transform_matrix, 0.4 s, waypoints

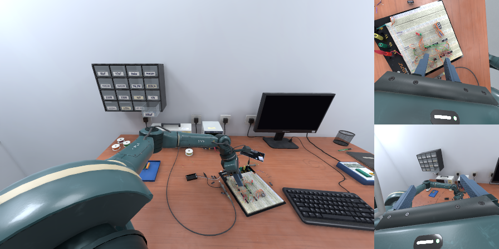R 318 -62 591, 25 97 -7, 97 -25 -1, 110. L 557 197 78, 15 -49 -86, -90 -43 9, 38. Camera 93 67 561, 62 65 -43, 72 -69 0
right matrix: 0.026 0.969 0.247 0.318 0.066 -0.248 0.967 -0.062 0.998 -0.009 -0.070 0.591; gripper: 0.110
left matrix: 0.412 -0.899 0.151 0.557 -0.759 -0.430 -0.490 0.197 0.505 0.087 -0.859 0.078; gripper: 0.038

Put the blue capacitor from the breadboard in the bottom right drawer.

left matrix: 0.333 -0.931 -0.147 0.579 -0.937 -0.310 -0.159 0.212 0.102 0.191 -0.976 0.075
